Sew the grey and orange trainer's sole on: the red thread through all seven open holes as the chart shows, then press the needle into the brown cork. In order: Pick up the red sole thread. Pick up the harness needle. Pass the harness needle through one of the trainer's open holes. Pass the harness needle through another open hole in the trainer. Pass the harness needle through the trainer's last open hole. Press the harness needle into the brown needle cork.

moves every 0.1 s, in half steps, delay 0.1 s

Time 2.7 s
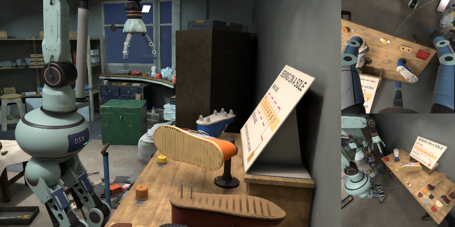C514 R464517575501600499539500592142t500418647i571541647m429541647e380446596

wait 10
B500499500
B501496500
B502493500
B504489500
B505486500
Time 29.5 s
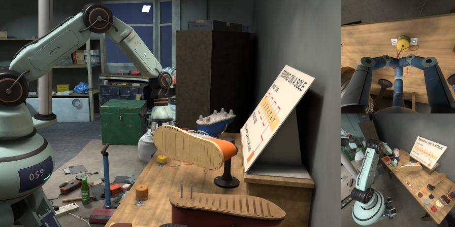C514 R493603549504598480574510566000t500495634i506504635m495505634e435483531

hold
hold
hold
hold
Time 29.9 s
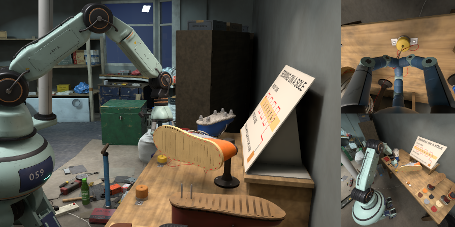C514 R493603549504598480574510566000t500495634i506504635m495505634e435483531

hold
hold
hold
hold
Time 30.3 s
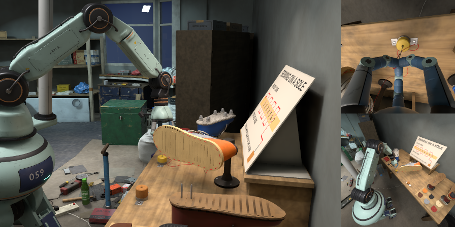C514 R493603549504598480574510566000t500495634i506504635m495505634e435483531

hold
hold
hold
hold
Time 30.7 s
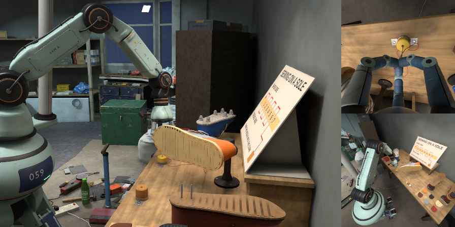C514 R493603549504598480574510566000t500495634i506504635m495505634e435483531

hold
hold
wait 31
R499494502
R499488502
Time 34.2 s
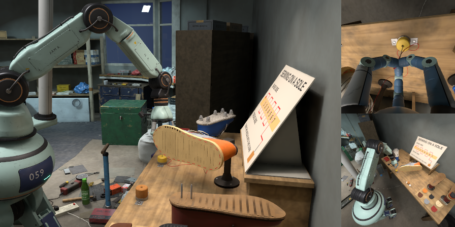C514 R493603549504598480574510566000t500495634i506504635m495504634e435482531

R499486502
R499486502
hold
hold
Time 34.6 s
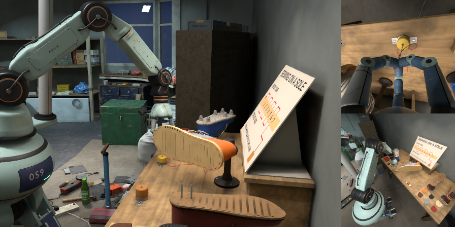C514 R493600550505598480574510566000t500495634i506504635m495505634e434481531

R500504500
R500506500
R498506499
R498506499
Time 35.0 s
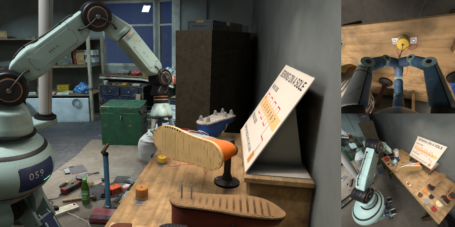C514 R493600550504598480574510566000t500495634i506504635m495505634e434481531

R500508500
R500508500
hold
hold
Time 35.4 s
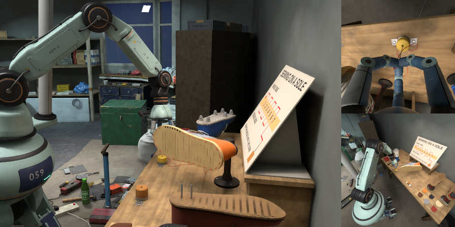C514 R493602550504598480574510566000t500495634i506504635m495505634e435482531

hold
hold
hold
hold
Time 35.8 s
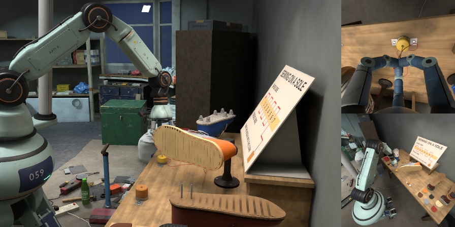C514 R493602550504598480574510566000t500495634i506504635m495505634e435482531

hold
hold
hold
hold
hold
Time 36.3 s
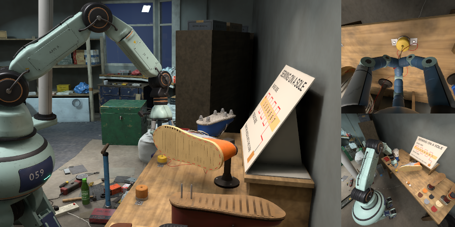C514 R493602550504598480574510566000t500495634i506504635m495505634e435482531

hold
hold
hold
hold
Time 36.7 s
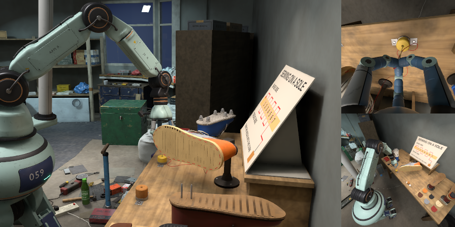C514 R493602550504598480574510566000t500495634i506504635m495505634e435482531

hold
hold
hold
hold
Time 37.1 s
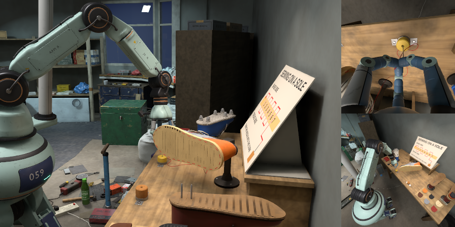C514 R493602550504598480574510566000t500495634i506504635m495505634e435482531

hold
hold
hold
hold
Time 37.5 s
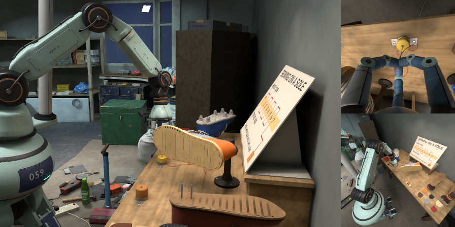C514 R493602550504598480574510566000t500495634i506504635m495505634e435482531

hold
hold
hold
hold
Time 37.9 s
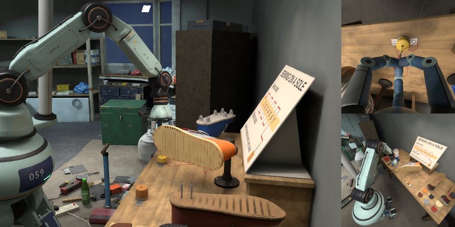C514 R493602550504598480574510566000t500495634i506504635m495505634e435482531

hold
hold
hold
hold
